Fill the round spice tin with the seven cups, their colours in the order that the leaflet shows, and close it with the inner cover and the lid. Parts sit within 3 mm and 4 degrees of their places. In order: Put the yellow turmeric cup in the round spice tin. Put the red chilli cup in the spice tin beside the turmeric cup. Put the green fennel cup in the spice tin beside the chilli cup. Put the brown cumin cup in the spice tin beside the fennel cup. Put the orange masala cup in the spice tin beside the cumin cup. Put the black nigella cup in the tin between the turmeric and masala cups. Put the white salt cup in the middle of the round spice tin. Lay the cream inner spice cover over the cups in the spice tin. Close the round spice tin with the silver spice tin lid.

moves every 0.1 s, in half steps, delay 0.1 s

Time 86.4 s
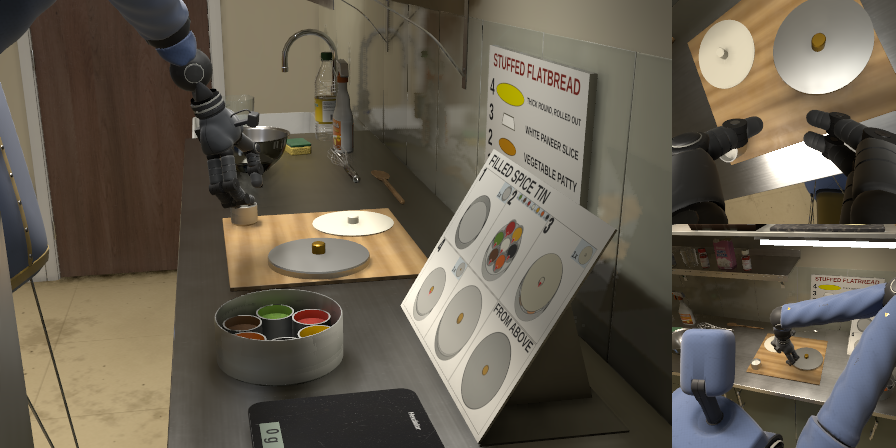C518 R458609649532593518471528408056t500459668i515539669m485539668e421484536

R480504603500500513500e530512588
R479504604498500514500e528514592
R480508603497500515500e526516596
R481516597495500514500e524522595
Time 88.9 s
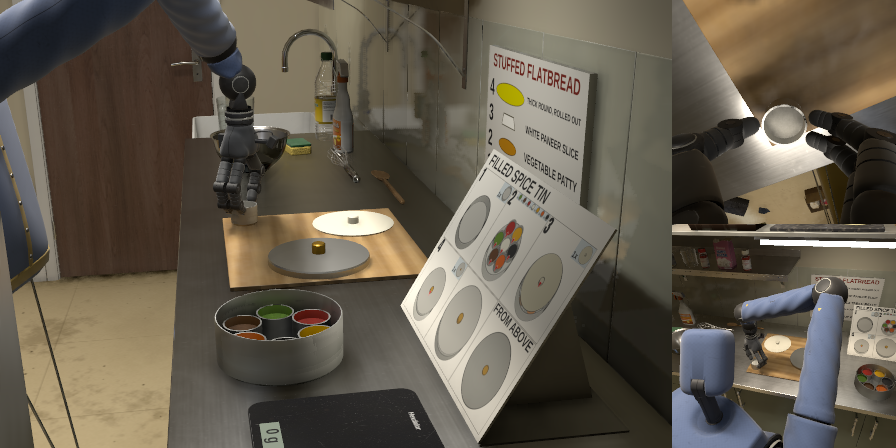C518 R451627686500600501465501406059t500458667i515540669m485540668e434498585

Rt500505493i500496493m500495493
Ri500496493m500496493
Rt500503495i500496496m500496496
Rt500501497i500496498m500496498
Rt500502498i500496499m500496499
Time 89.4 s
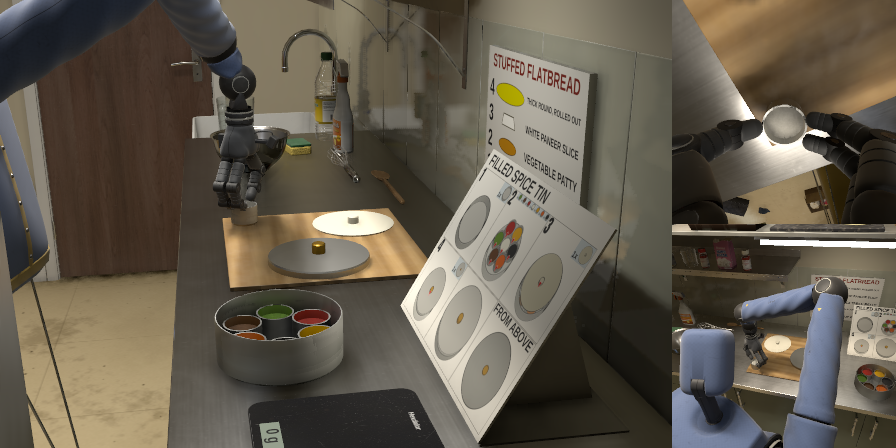C518 R451627686500600501465501406047t500463660i515534660m485533660e434498585

Rt500503499i500495500m500495500
Rt500501501i500499500m500499500
Rt500503501i500498499m500498499
Rt500506500i500496498m500496498
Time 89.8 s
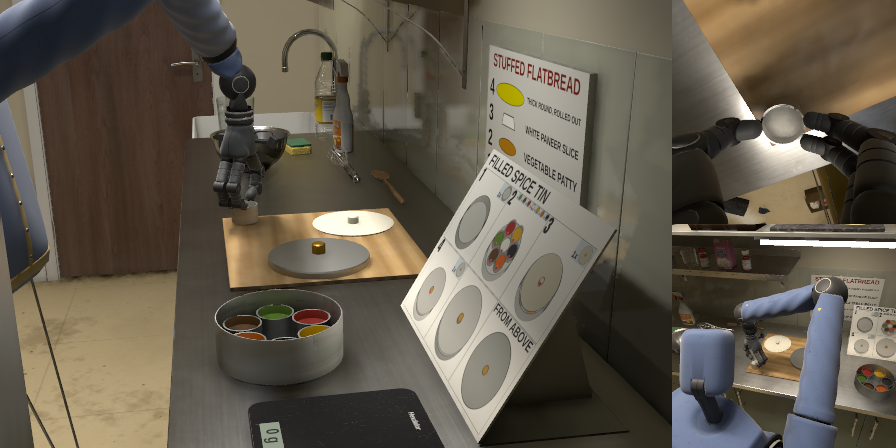C518 R451627686500600501465501406046t500463660i515532661m485531660e434498585

R497496500t500508498i500494497m500494497
R497482500m500494498
R497464500t500509496i500493498m500493498
R501440494e477462493
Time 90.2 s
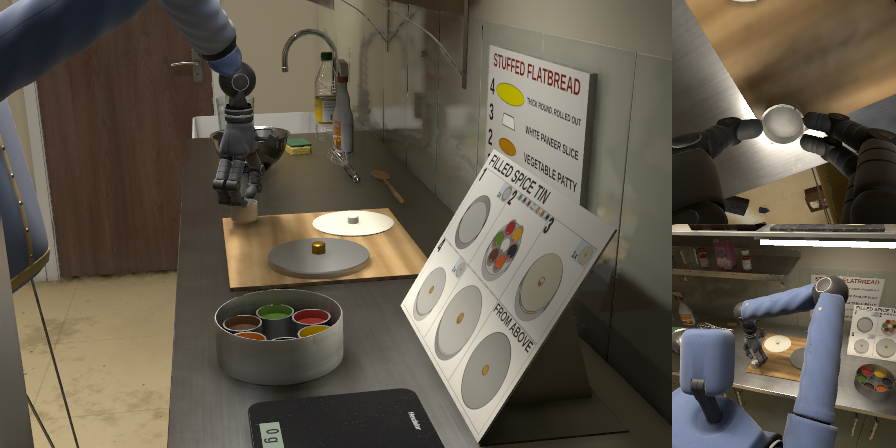C518 R451624686500600501465501406046t500463661i515531660m485531660e433496584

R501422482m500494498e471452479
R505424454
R511442422498500501500
R518464401
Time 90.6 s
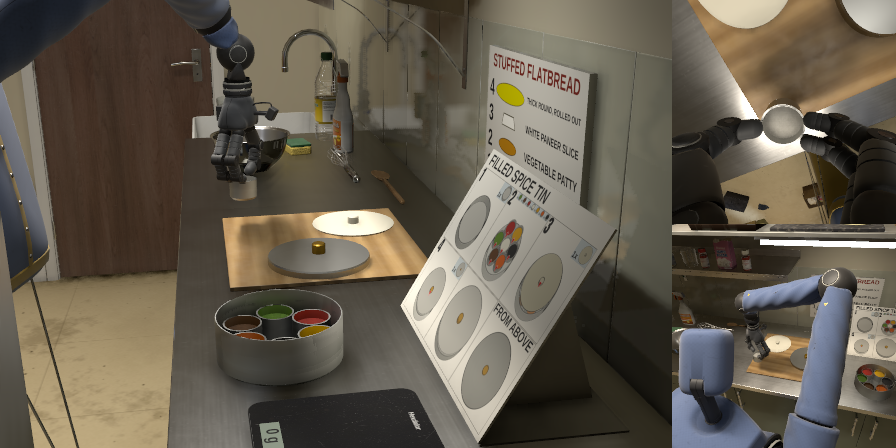C518 R453608675500600500465501406046t500463661i515532660m485531660e427486573

R518484395
R518494395
R517496397e486494410
R517496397e482492413
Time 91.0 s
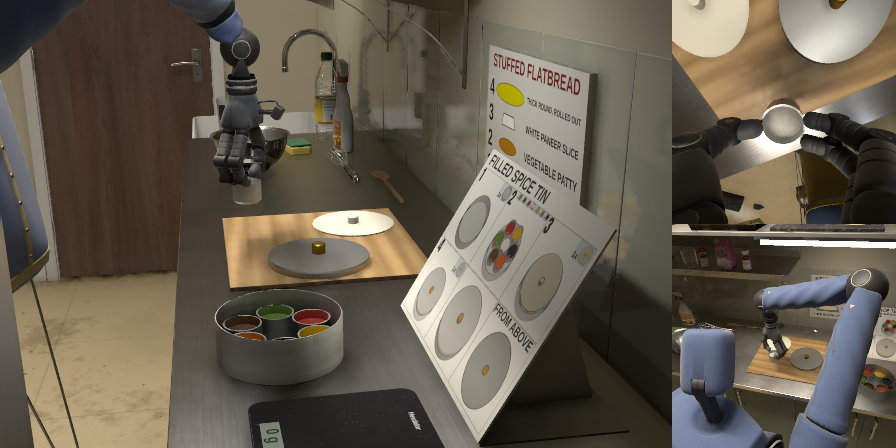C518 R457607651500600501465501406046t500463661i515532660m485531660e425484552

R517496397e481496416
R517498397e480500417
R517498397e477502417
R518498395e475504418
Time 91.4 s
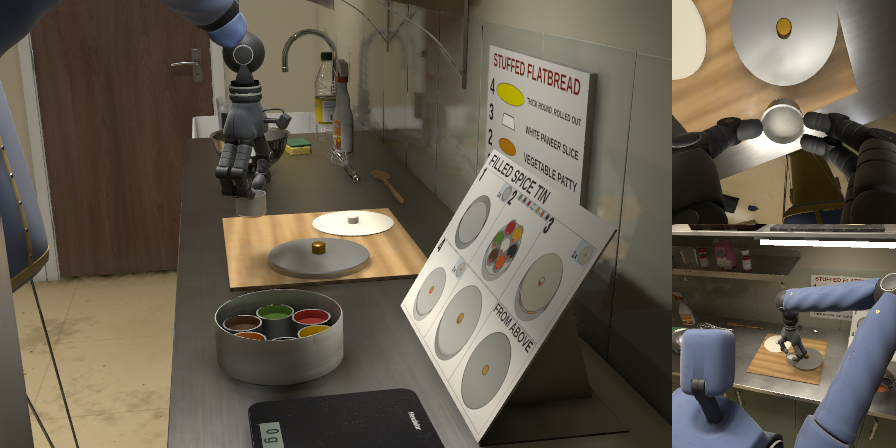C518 R461607627500600501465501406045t500463661i515532660m485531660e419483532

R518496398e473504422
R517496397e470504425
R517496397e467504427
R517496397e467506430
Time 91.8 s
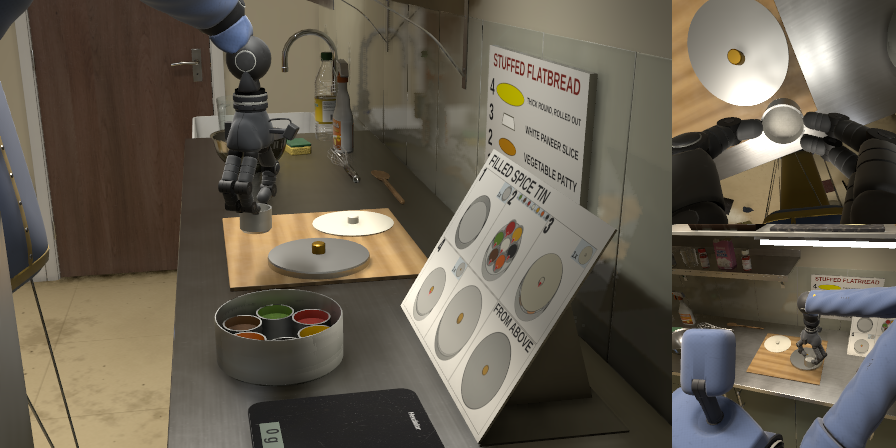C518 R466607604500600501465501406045t500463661i515532660m485531660e412484514

R517498397e466508433
R520498397e466510435
R520496397e464510439
R517496397e462510441
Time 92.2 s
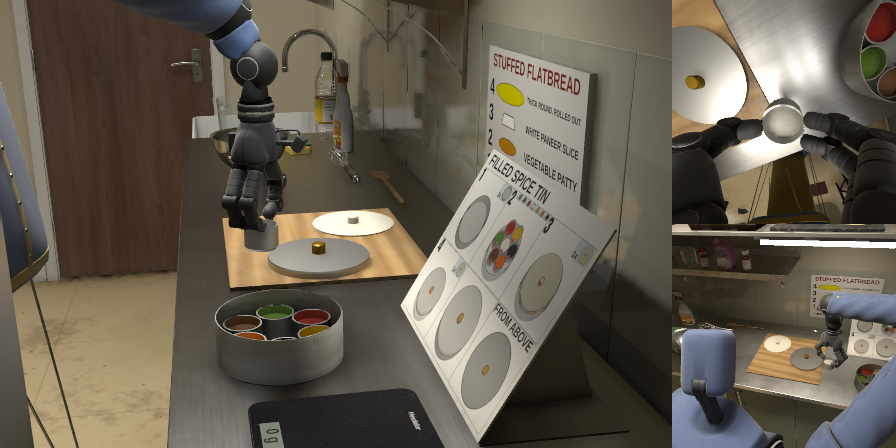C518 R470607580500600501465501406045t500463661i515532660m485531660e404486498

R515496398e465512444
R517496397t500510495i500494498m500494499e466512448
R518496398e465512451
R518496398e468514454
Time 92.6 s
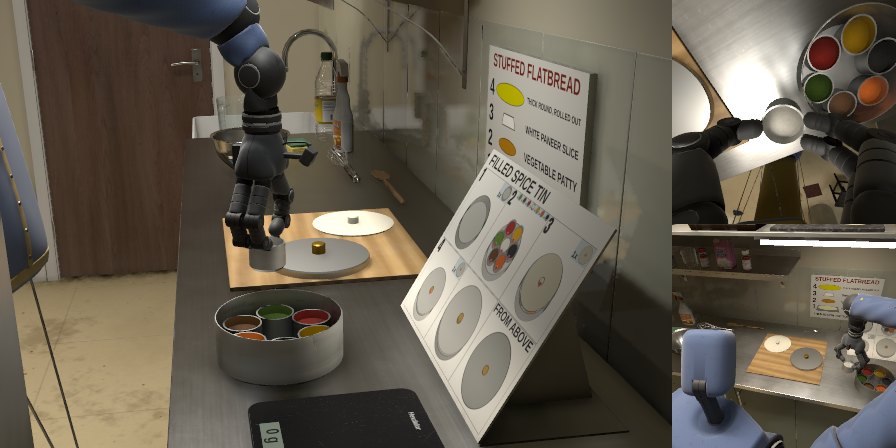C518 R475607556500600501465501406046t500464660i515532661m485532661e395488486

R518498398e470514457
R516502402e474514462
R515506413e480516467
R511512439e490516477
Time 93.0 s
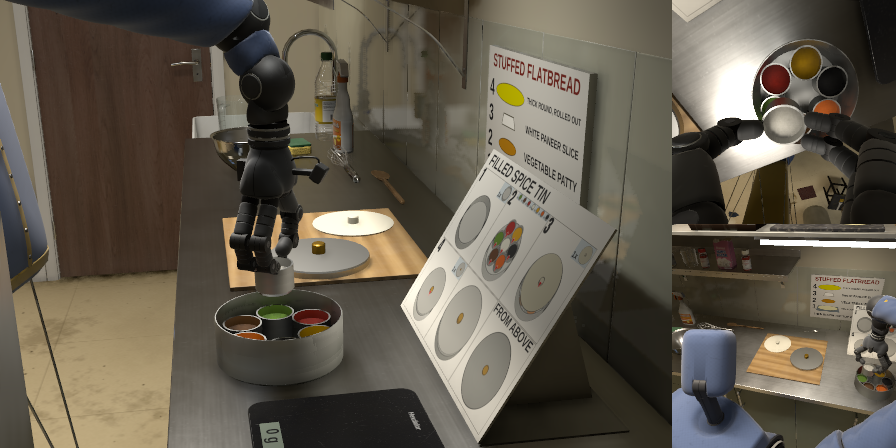C518 R479608533499600501465500406046t500464660i515533661m485532661e388491477

R506516465
R502510486
hold
hold
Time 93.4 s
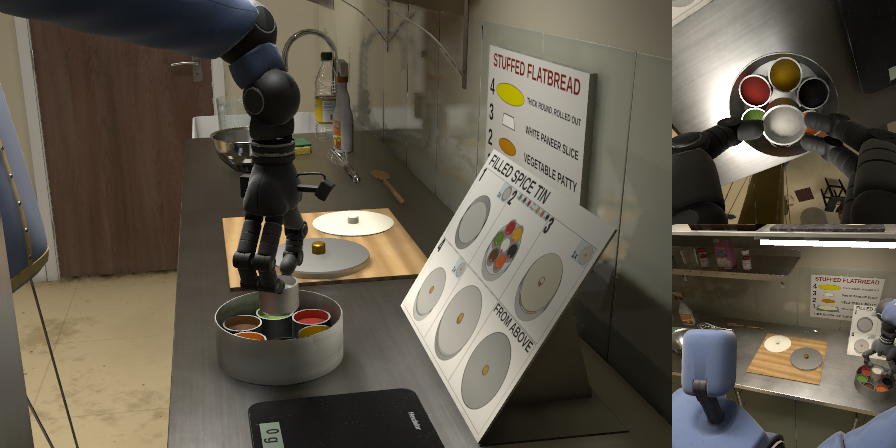C518 R480611528500600500465500406046t500464660i515533661m485532661e388493475

hold
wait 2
R498496504
R499496506
hold
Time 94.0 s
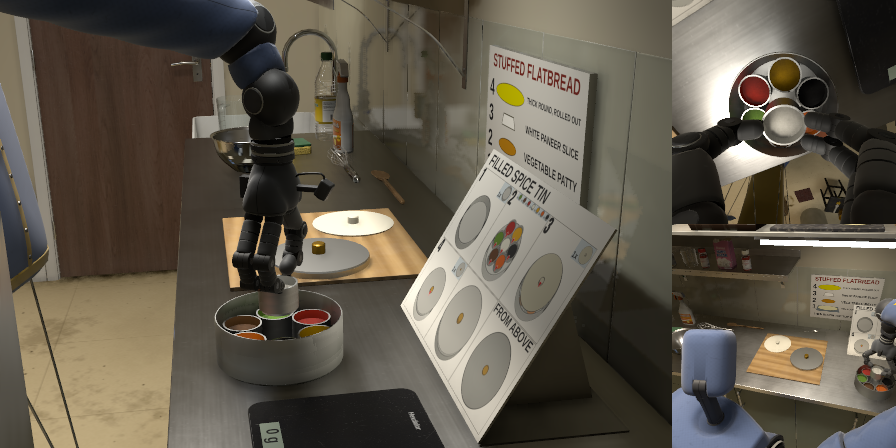C518 R480611528500600500465500406046t500464660i515533661m485532661e388493476

hold
hold
R497500502
R497504502500500503500
R498512501
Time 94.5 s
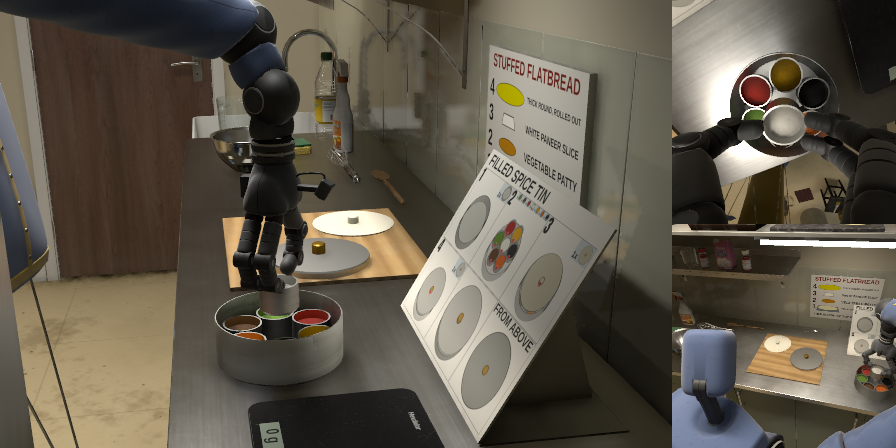C518 R480611528499600500465499406046t500464660i515533661m485532661e389493476

R500520503498500501500
R498528501
R497532502e515534486
R497534502e517550477
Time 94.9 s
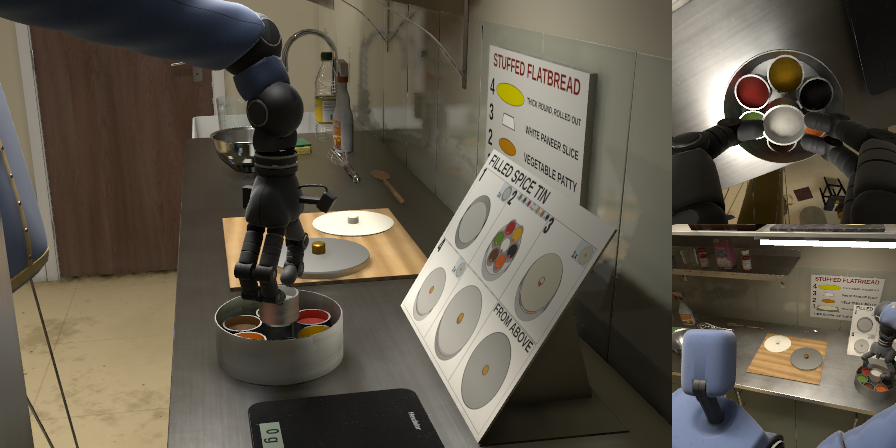C518 R480617528498600499465498406046t500464660i515533661m485532661e392497475

R498536501e517544479
R500532503
R498524504
R498516504
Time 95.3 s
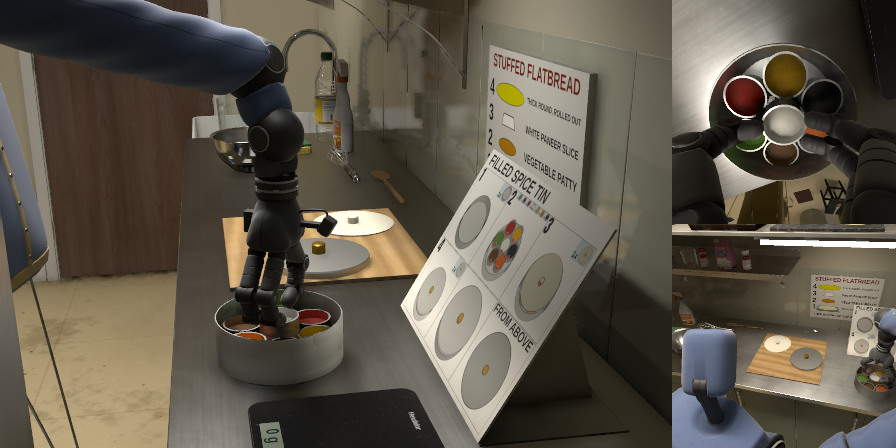C518 R480625528498600499465498406046t500464660i515533661m485532661e395503472

R498510501
R498506501
R498504501
hold
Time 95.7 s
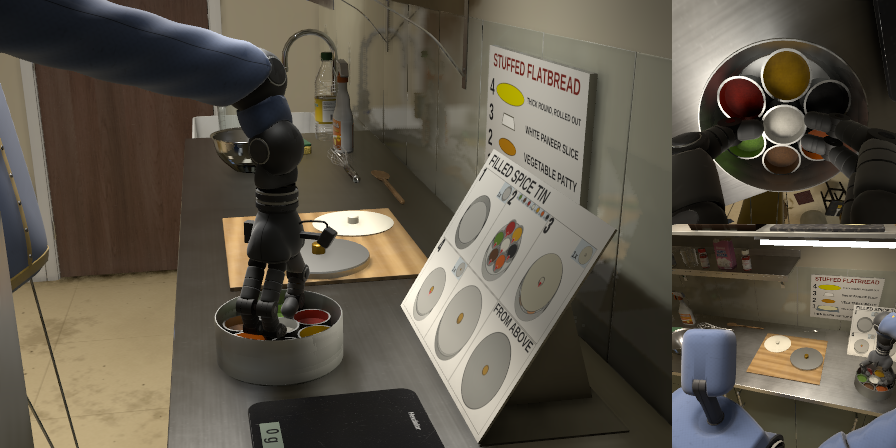C518 R480628528498600499465498406046t500464660i515533661m485532661e395505472

hold
R498498504t500506497i500494498m500494498
Rt500502499i500498499m500498499
Rt500499501i500501500m500501500
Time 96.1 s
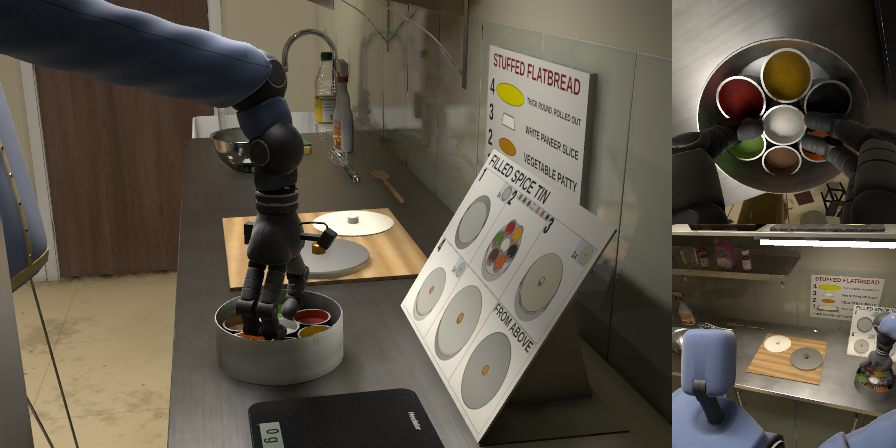C518 R480629528498600499465498406046t500464660i515533661m485532661e395505472

Rt500498504i500503500m500503500
Rt500498503
hold
R498496501
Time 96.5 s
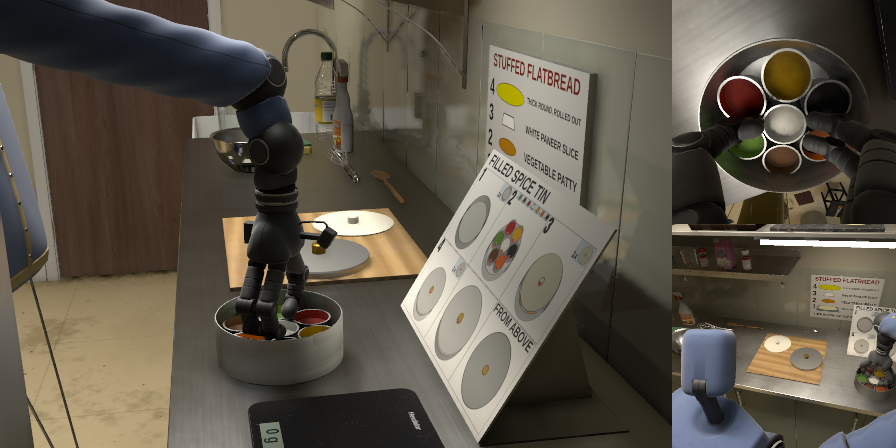C518 R480628528498600499465499406048t500464661i515535661m485535661e395505472

R498480501
R498460504
R498434511499502498500t500500499i500501502m500502502
R501418522499508498500e491464522
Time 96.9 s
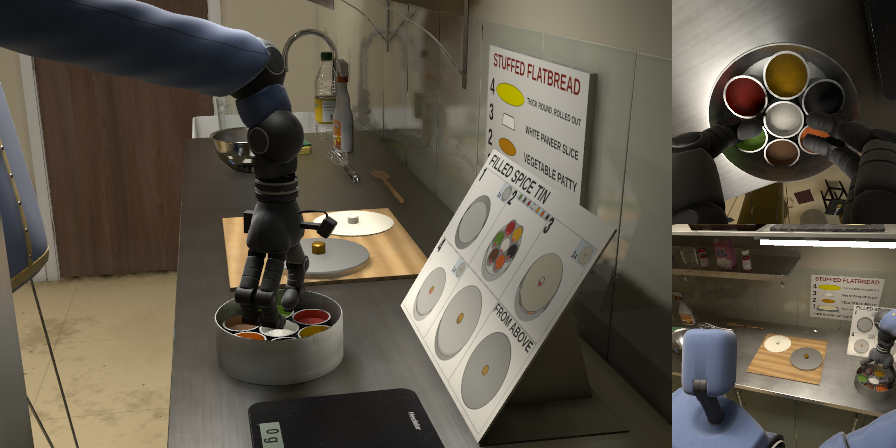C518 R480620529499600499465499406051t500462662i515536661m485536662e393501472

R508438554500524500500m500501501e514472535
R517466588500540500500t500500499e540490542
R523490603502546499500e552506541
R522502604506546498500e548516534
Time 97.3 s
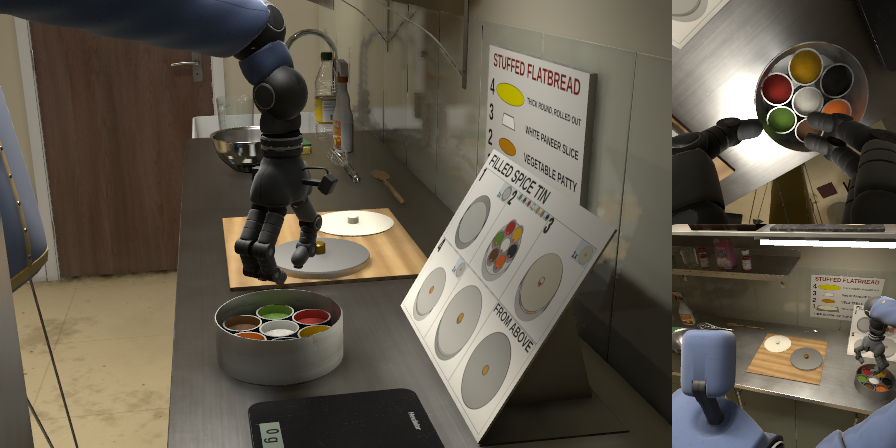C518 R483611545500600500441500419051t500463661i515536663m485537663e399497481

R519506601510546497500e544524524
R519506601512546496500e542530518
R520506603515546496500e541534517
R519506604516546498500e538538514
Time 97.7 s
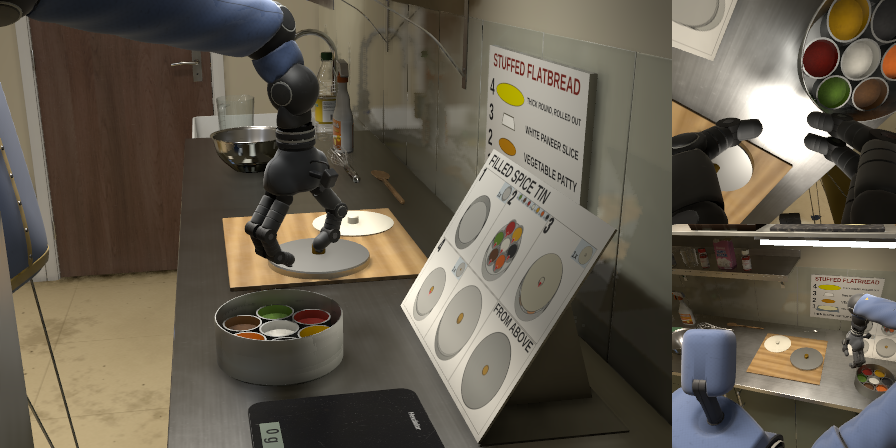C518 R488613568503600507417506445051t500463661i515536663m485537663e409502488

R518506602520546500500e537542509
R519506601523546500500e536546508
R519506601523546500500e536550508
R519508601521546501500e536552508
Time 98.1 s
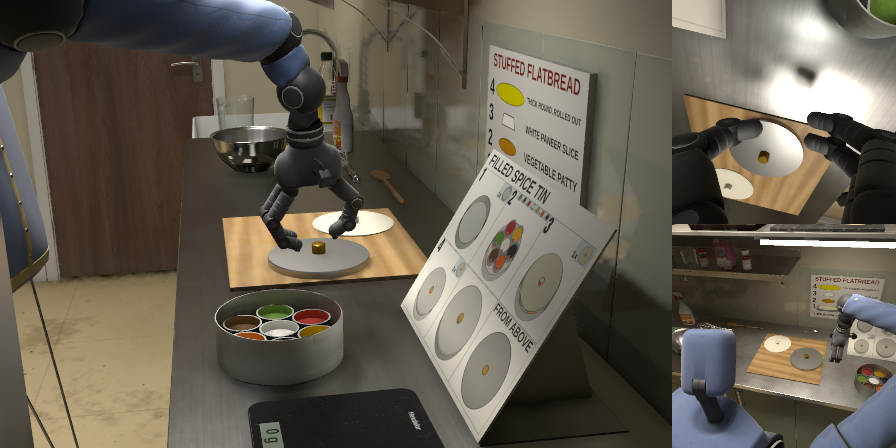C518 R493615591507598520403511480051t500463661i515536663m485537663e417510492

R520506603522546503500e537552512
R518506602524544505500e537556512
R518508602524544505500e537554515
R520508603524544505500e537550522
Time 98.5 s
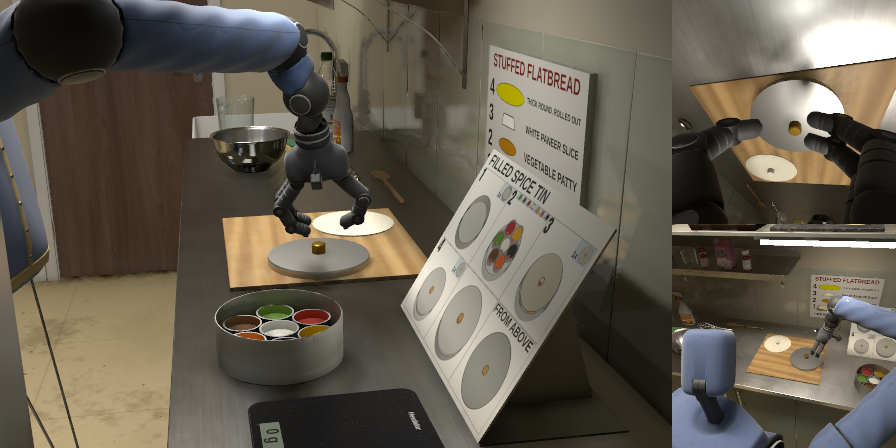C518 R498617614512594532402507516051t500463661i515536663m485537663e426520498

R520506603521544504500e537548529
R518506602519544505500e539546538
R516508603519544505500e540544545
R517506605518544507500e540540552
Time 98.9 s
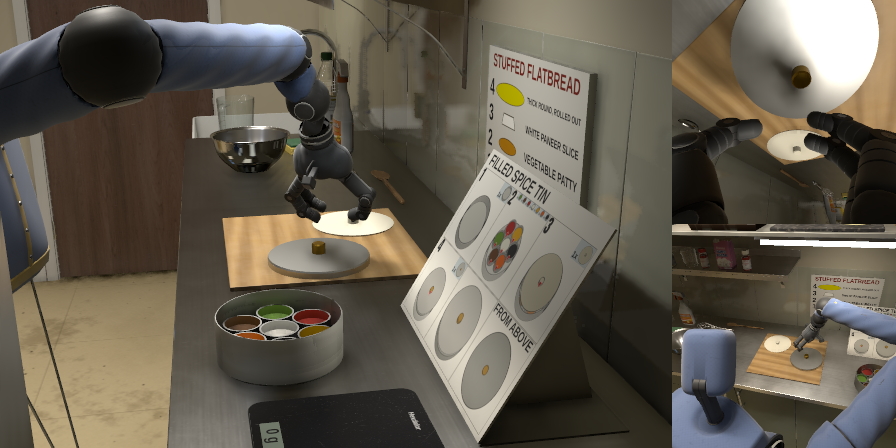C518 R502619637519590540413497549051t500463661i515536663m485537663e435528508

R519506604515544506500e541536564
R519508604512544506500e540528575
R517508605511544504500e538522586
R518508602508544504500
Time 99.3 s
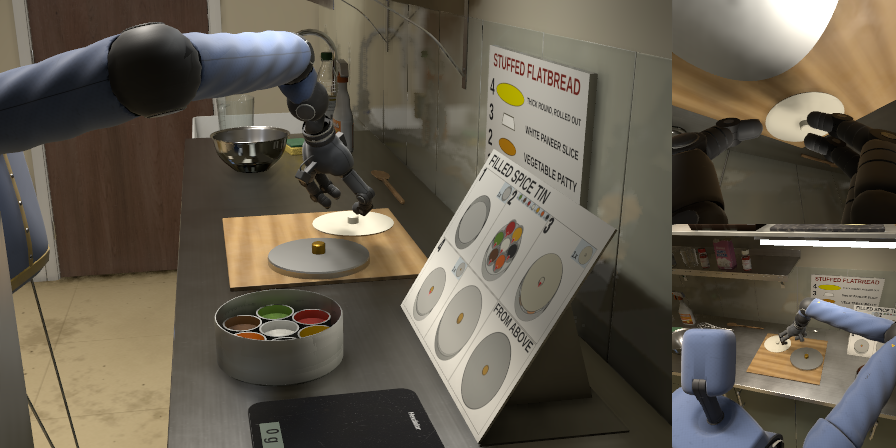C518 R507621660528587540435486575051t500463661i515536663m485537663e444533526

R517510598505542504500
R515514589501538502500
R510520566500528500500
R505522536500518500500
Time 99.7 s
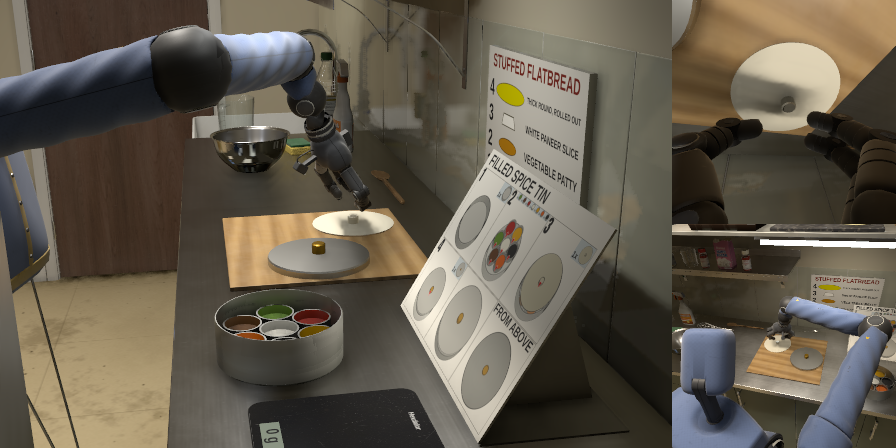C518 R511624679535588533458483589051t500463661i515536663m485537663e450536547

R503512513
R498502504500502497500e500500507
hold
hold
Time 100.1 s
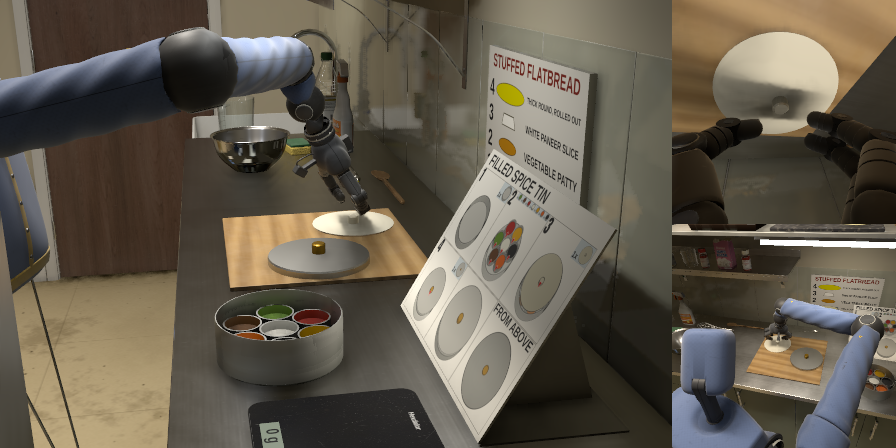C518 R511626680537587532462483591051t500463661i515536663m485537663e450536550

R500512500493498510500t500504498i500496497m500495497
R500526500486498521500t500511498i500489497m500488497
R501528502482500529500t500502500i500499500m500499500
R500526503480500533500t500499499i500500499m500500499
